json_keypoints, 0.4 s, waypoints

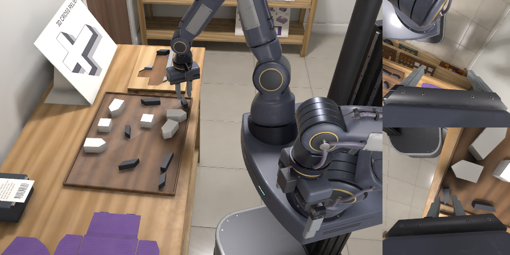R 288 -418 57, 0 0 -100, 100 10 0, 29. L 230 279 296, 0 0 -100, 0 100 0, 110. Base. Camera 534 646 930, -18 -70 -69, -97 26 -1
{"right": {"points": [288.8, -417.9, 177.3, 263.9, -420.0, 57.4, 312.8, -415.2, 57.3]}, "left": {"points": [230.1, 278.8, 416.2, 229.9, 344.0, 296.3, 229.9, 214.0, 296.2]}, "base": [0.0, 0.0, 0.000]}

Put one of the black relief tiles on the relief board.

{"right": {"points": [289.5, -419.2, 153.8, 264.6, -421.2, 33.9, 313.6, -416.5, 33.7]}, "left": {"points": [230.0, 279.0, 416.2, 229.8, 344.1, 296.3, 229.8, 214.1, 296.1]}, "base": [0.1, -0.3, 0.000]}
